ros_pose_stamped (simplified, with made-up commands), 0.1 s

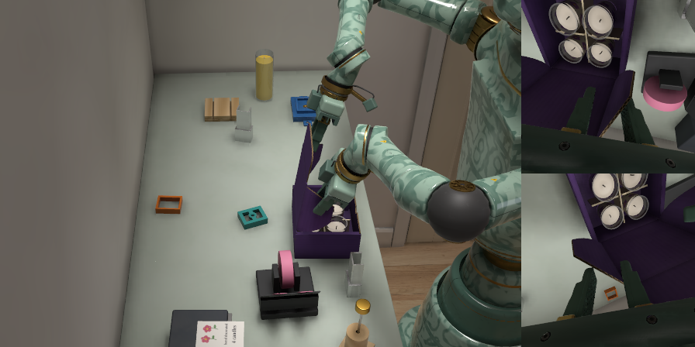R 492 -88 205, 34 21 -91, 7 96 25, 32. L 491 73 171, 36 -24 -90, 25 96 -15, 33. Base. Camera 686 1130 1170, -5 -76 -65, -100 6 0
right_pose: {position: {x: 0.4917, y: -0.0876, z: 0.2046}, orientation: {x: 0.058, y: 0.977, z: 0.120, w: 0.168}}
right_gripper: {position: 0.0318}
left_pose: {position: {x: 0.4912, y: 0.0733, z: 0.1714}, orientation: {x: 0.108, y: 0.969, z: -0.102, w: 0.199}}
left_gripper: {position: 0.0331}
base: {forward: 0.0000, left: 0.0000, turn_left: 0.000}

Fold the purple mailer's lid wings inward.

right_pose: {position: {x: 0.5070, y: -0.0954, z: 0.2341}, orientation: {x: 0.055, y: 0.979, z: 0.116, w: 0.159}}
left_pose: {position: {x: 0.4895, y: 0.0804, z: 0.1686}, orientation: {x: 0.173, y: 0.954, z: -0.081, w: 0.233}}
base: {forward: 0.0001, left: 0.0000, turn_left: 0.000}
